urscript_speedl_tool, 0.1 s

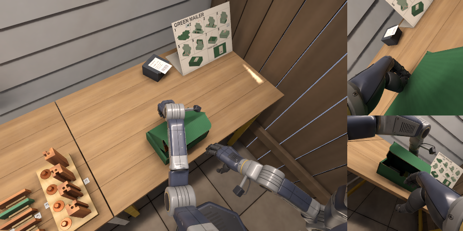R 220 783 246, -27 96 12, -58 -26 78, 70, tips 15 6 125, 21 90 126, 4 92 125, -12 92 121, -27 90 109. L 41 822 480, 1 100 -4, 20 -4 -98, 0, tips 15 -47 117, 25 -49 125, 4 -47 124, -13 -49 122, -27 -50 110. Base. Camera 896, 6 86 51, 100 -7 0

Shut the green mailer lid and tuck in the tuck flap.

speedl(in_tool([0.000, 0.000, 0.000, 0.00, 0.00, 0.00]), a=5) # right
rq_move(65) # right
set_thumb([-0.002, -0.067, -0.003]) # right
set_index([0.003, 0.030, 0.000]) # right
set_middle([0.000, 0.013, 0.000]) # right
set_ring([0.000, 0.000, 0.000]) # right
set_little([0.000, 0.000, 0.000]) # right
speedl(in_tool([0.000, 0.000, 0.000, 0.00, 0.00, 0.00]), a=5) # left
rq_move(255) # left
set_thumb([0.020, -0.091, -0.050]) # left
set_index([-0.013, 0.057, -0.028]) # left
set_middle([0.005, 0.028, -0.013]) # left
set_ring([0.000, 0.000, 0.000]) # left
set_little([0.000, 0.000, 0.000]) # left
set_base([0.000, 0.000, 0.00])
